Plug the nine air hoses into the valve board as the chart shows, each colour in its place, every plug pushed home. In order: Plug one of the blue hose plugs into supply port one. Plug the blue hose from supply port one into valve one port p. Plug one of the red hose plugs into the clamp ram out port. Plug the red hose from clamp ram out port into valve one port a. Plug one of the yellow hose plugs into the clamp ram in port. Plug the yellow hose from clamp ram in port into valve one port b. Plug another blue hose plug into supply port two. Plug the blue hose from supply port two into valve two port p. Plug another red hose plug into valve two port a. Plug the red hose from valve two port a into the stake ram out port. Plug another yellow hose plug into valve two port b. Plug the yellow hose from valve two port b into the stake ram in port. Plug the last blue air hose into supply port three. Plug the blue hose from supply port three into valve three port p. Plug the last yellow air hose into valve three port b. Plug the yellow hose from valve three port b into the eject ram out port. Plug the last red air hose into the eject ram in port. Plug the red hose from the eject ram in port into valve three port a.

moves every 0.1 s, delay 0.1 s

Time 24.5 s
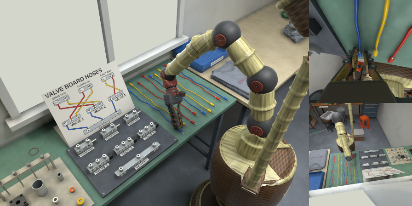C544 R528761474520576438577527558021e568628475

R501497501
R500492505
R499487508
R498485510
R498487509
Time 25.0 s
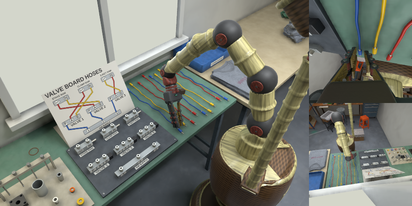C544 R528758476520576438576527558022e569628475

R499492505
hold
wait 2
R502500499
R503502497
R503503496
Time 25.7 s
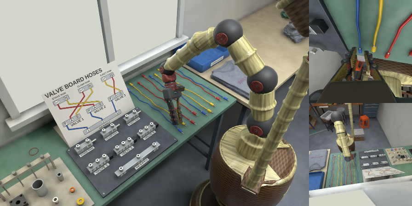C544 R527755478520576438576527558022e570627475

R502503496501500501500
R502503497
R502503496
R502504496
R502504496
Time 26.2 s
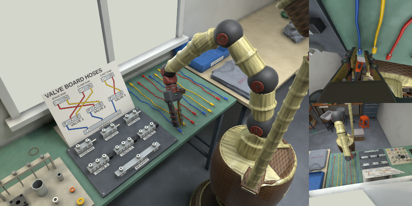C544 R528758476520576438576527558022e570627475

R503503497
R503502497
R502503496
R502503496
R502503496
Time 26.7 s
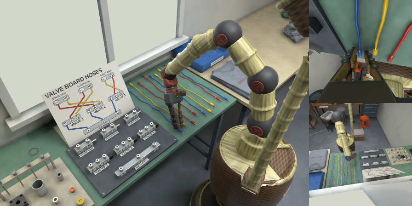C544 R529760474520576438576527559022e569628474

R502503497
R501499500
hold
hold
hold
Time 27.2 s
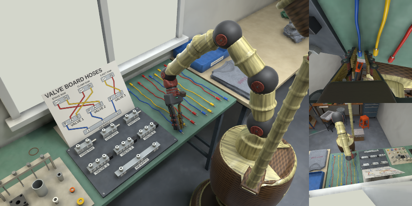C544 R529761473520576439576527559022e569628474

hold
hold
R501500500
R501501500500500500478
hold
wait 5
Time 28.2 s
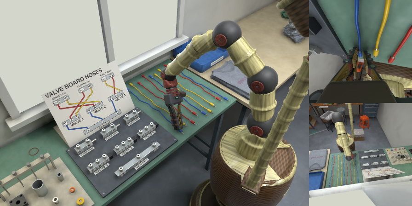C544 R528761473520576438576527559013e568628475

hold
hold
hold
hold
hold
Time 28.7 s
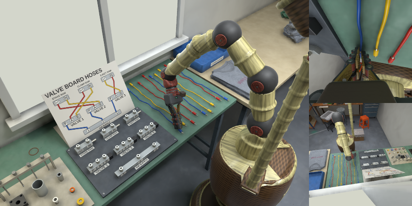C544 R528761473520576438576528559004e569628475

R501499500500500500500
hold
hold
hold
hold
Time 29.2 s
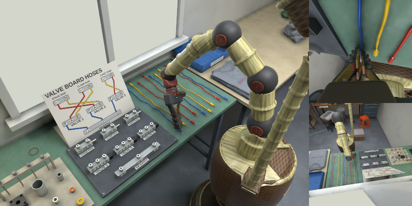C544 R528761473520576438576528559003e569628475

hold
hold
hold
R501499500500500500516
hold
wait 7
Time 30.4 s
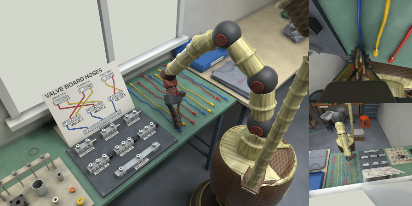C544 R528761473520576438576528559007e569628475

hold
hold
hold
R501497501
R501492505
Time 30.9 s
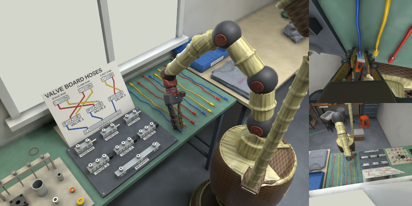C544 R528761473520576438576527559022e569628475

R500487508
R499485510
R498487509
R499492505
hold
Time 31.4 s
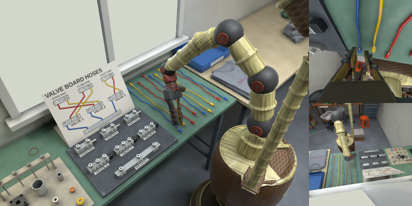C544 R527755478520576438576528559022e570627475

R501499500
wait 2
R502500498
R502502497
R502503496
R502503496
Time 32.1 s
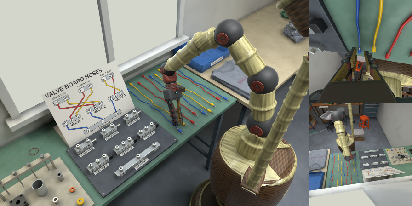C544 R528756477520576438576527559022e570627475

R502503496
R502503496
R502503496500501500500
R503503497
R503503497
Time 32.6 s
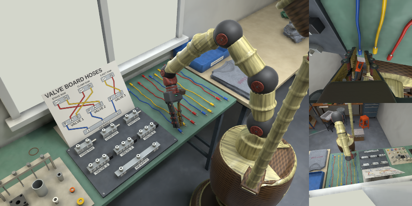C544 R528759475520576438577527558022e570627475

R502503496
R502503496
R502503496
R502503496
R502503496
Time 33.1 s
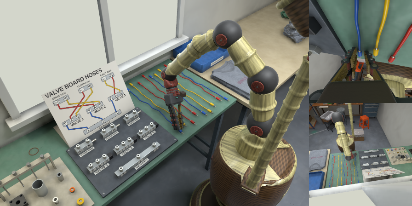C544 R529761473520576438577527558022e569628474

R501499500
hold
hold
R501499500
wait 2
R501500500
R501501500500500500478
hold
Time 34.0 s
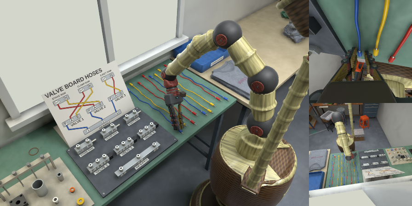C544 R529761473520576438577527558022e569628474

hold
hold
hold
hold
hold
hold
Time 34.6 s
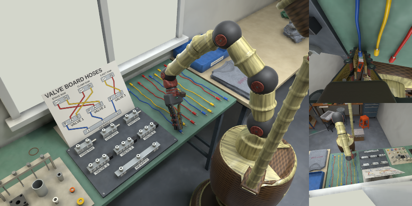C544 R528761473520576438577527558010e569628475

hold
hold
hold
hold
hold
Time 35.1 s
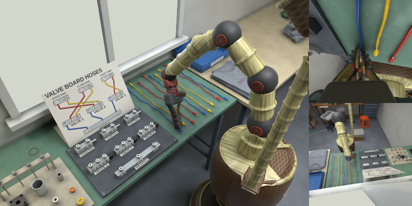C544 R528761473520576438577528558004e569628475

hold
R501499500500500500500
hold
hold
hold
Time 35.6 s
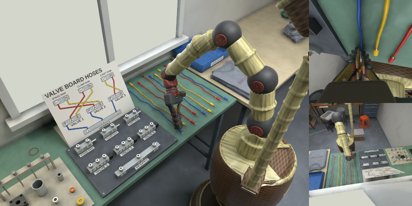C544 R528761473520576438577527558004e569628475

hold
hold
hold
hold
R501499500500500500516
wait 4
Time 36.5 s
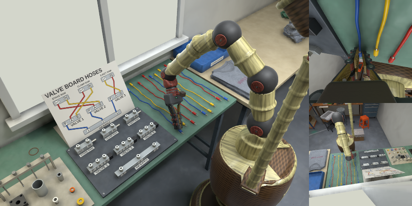C544 R528761473520576438577527558012e569628475

hold
R501497501
R501492504
R500488508
R499485510
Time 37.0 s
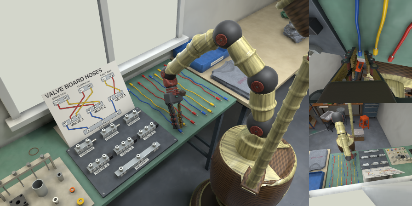C544 R528759474520576438577527558022e569628475

R498486509
R499491506
hold
hold
hold
R501499499
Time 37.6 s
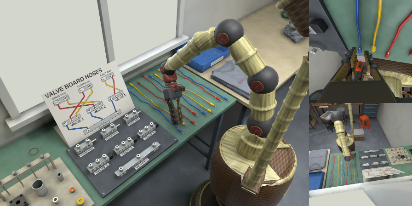C544 R527755477520576438577527558022e570627475

R502501498
R502503497
R502503497
R502503496
R502503496
R503503496
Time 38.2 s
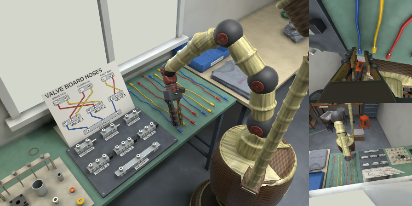C544 R528757476520576438577527558022e570627475

R502503497500501500500
R502503497
R502503497
R502503496
R502503496
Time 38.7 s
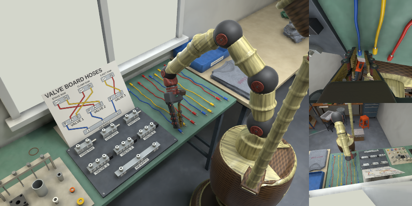C544 R528759474519576438577527557022e569628475

R503503496
R503503496
R501499500
hold
hold
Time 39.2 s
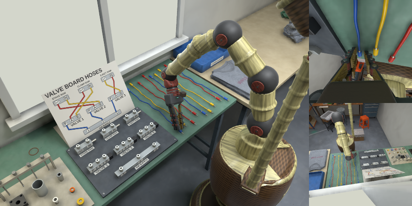C544 R529761473519576438577527557022e569628475

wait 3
R501500500
R501500500500500500478
hold
hold
R501500500500500501500
hold
hold
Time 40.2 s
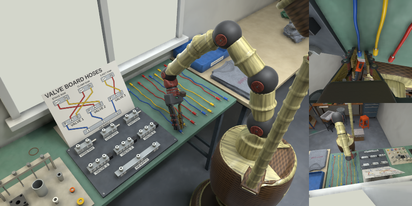C544 R529761473520576438578527557019e569628475

hold
hold
hold
hold
hold
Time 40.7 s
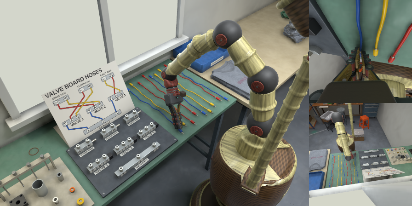C544 R529761473519576437577528557004e569628475

hold
hold
hold
R501499500
hold
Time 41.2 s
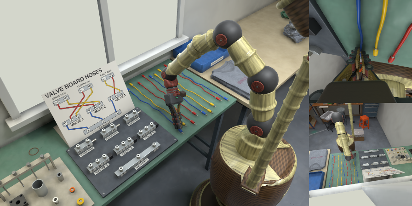C544 R529761473519576438577528557003e569628475

hold
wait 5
R501499500500500500516
hold
hold
hold
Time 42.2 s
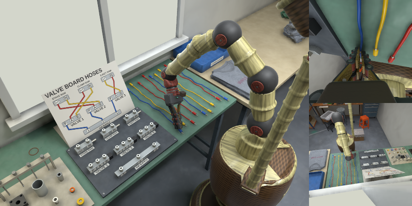C544 R529761474519576437577527557007e569628475

hold
hold
R501497501
R500492504
R499488508
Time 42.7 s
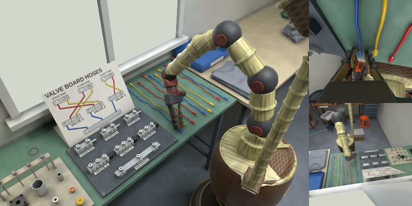C544 R529760474519576438577527557022e569628475

R498485510
R499486509
R500491506
hold
hold
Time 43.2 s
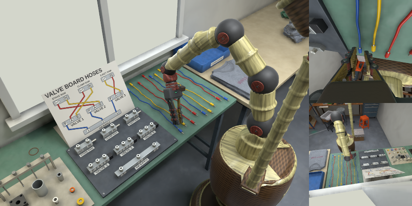C544 R528755478519576438577528557022e571627475

hold
R501499498
R502500496
R504501495
R504501495
R504500495
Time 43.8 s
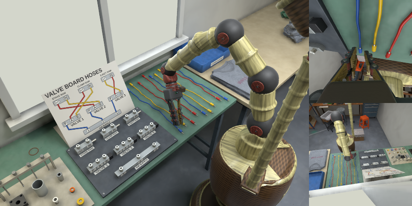C544 R528756476519576438577527557022e571627475

R503500495
R503501495
R503501495
R503502495
R503502496
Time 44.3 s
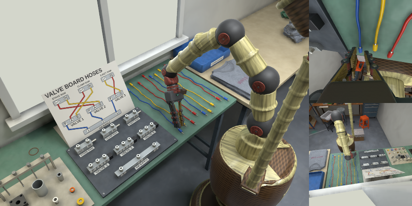C544 R529757474519576438577527557022e571626474

R503502496
R502502496
R502503496
R501504497
R501504498
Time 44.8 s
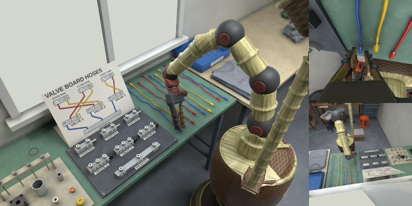C544 R530759472519576438577527557022e571626473

R501504498
R501504498
R501504498
R501498500
hold
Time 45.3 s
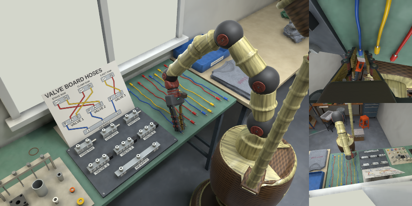C544 R530761471520576438577527557022e570627474

hold
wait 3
R501500500
R501501500500500500478
hold
hold
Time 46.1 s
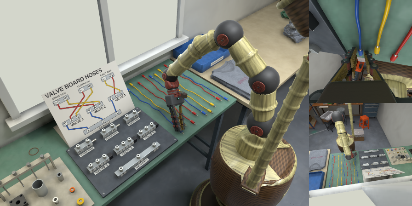C544 R530761471519576438577527557022e570627474

hold
hold
hold
hold
hold
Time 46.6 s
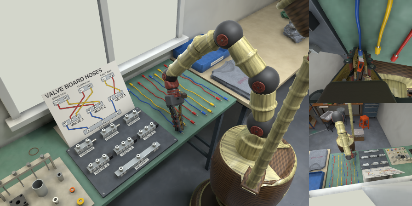C544 R530761471519575437577528557013e570628474

hold
hold
hold
hold
R502485499503500501500
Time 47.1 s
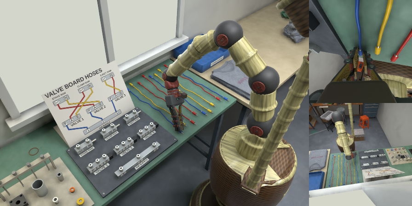C544 R530761471519575437577528557012e570628474

R502468497505500503500
R500454489509500507500
R498450481511500509500
R494452472513500510500
R492457466513500510500
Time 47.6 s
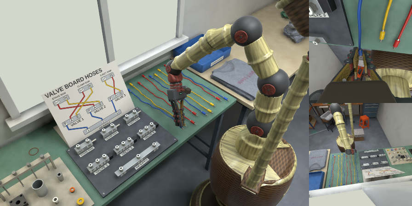C544 R529745467512584447575527560012e585616460

R489464460513500510500
R487470456512501511500
R485476452512501511500
R485481450512500511500
R483485450513500511500
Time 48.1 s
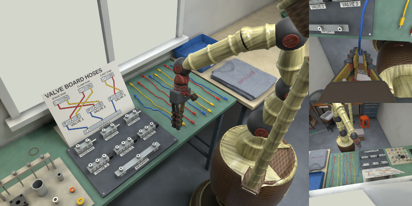C544 R523728445495595470571524566012e612608440

R481489450513500511500
R479492449512501511500
R477495449512501511500
R475496450513500510500
R472497451513500510500
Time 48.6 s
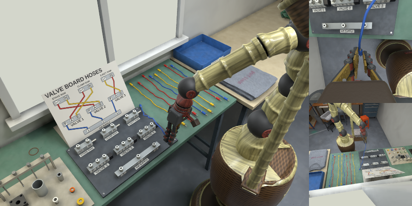C544 R513724419477597495568519571012e620608439

R468498454513500511500
R464499457513500511500
R459500463514500511500
R454501470514500511500
R449503479515500512500
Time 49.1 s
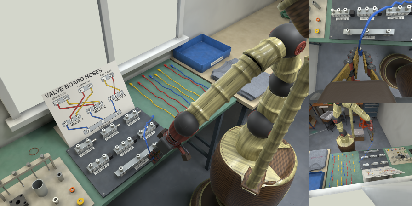C544 R495723396461590519565512575012e601610429

R447505489515500512500
R448511502515500512500
R453517514515500512500
R467525523515500511500
R481531525513500509500
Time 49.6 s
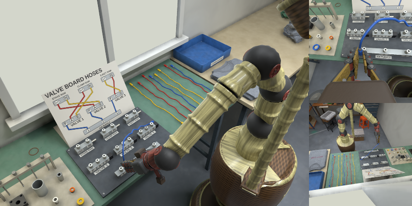C544 R468728392446573541564504577012e579620413

R494532520509500507500
R500528514
R502516508502500501500
R501505504
R501499501
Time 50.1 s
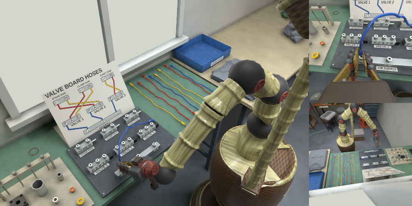C544 R463742400440562550564500577012e571628408

hold
hold
hold
hold
hold
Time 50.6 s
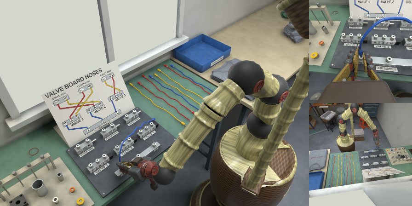C544 R463742401440562550564500577012e570628408

hold
hold
hold
hold
R501499501
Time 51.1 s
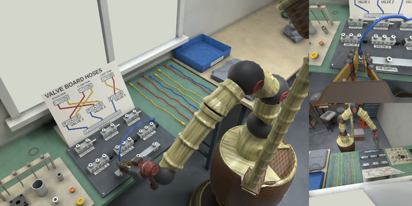C544 R463742401440562550564500577012e570628408

R500503502501500501500
R500506503
R500506502501500501500
R501504501
R502503501
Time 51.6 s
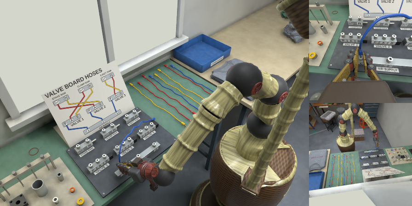C544 R463745401439561551564500577012e569629407

R502503500
R501502500
hold
hold
R502505501
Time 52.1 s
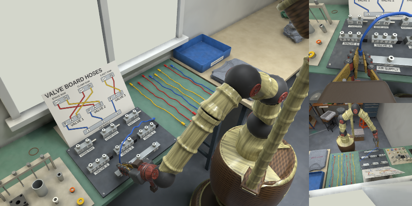C544 R463747401439561551564500577012e568631406

R502510501
R502514501
R503514502
R503513502
hold
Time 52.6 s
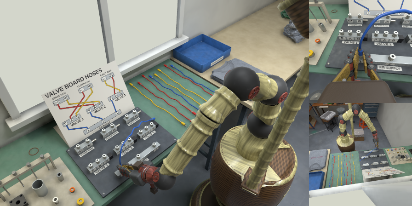C544 R463749401438559552564500577012e567632405

hold
R502504501
R501499501499500498514
R501498501499500498510
hold
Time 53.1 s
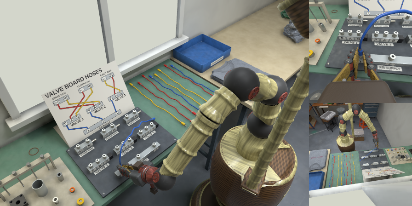C544 R463749401438559552564500577012e567632405

hold
hold
hold
R503495499
R511487493
